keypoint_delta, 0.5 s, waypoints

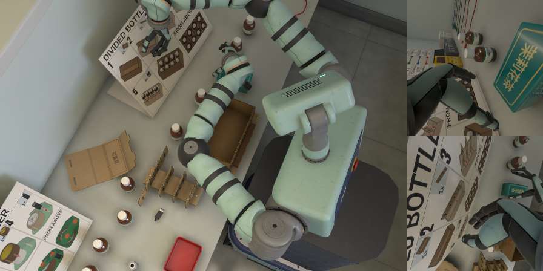R -166 1110 691, -58 69 -43, 66 71 25, 22, tips 13 22 104, 18 56 105, 3 57 105. L 52 1247 734, -51 84 16, -30 0 -95, 81, tips 12 11 103, 18 -87 105, 3 -90 105. Base. Camera 1326, 0 94 35, 100 0 0

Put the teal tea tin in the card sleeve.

R500500500497497499503503501t500500500i500499500m500500500 L560513472488482492487505473t500490502i500504500m500505500
